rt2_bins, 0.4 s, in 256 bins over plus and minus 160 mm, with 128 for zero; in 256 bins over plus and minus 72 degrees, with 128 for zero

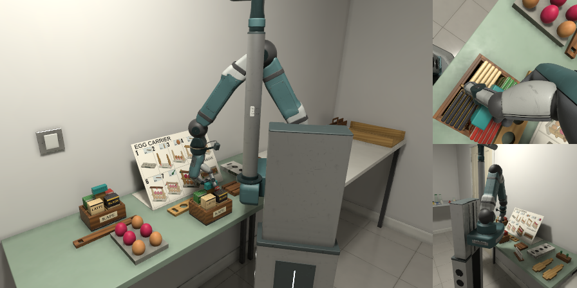R 76 350 141, 42 -43 -80, -55 57 -60, 0, tips 71 44 109, 20 41 117, 5 45 116. Base. Camera -970 131 692, 93 16 -34, 17 -98 0

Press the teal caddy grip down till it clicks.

0 128 125 149 128 128 128 255 124 125 132 129 130 128 128 128 128 128 128 128
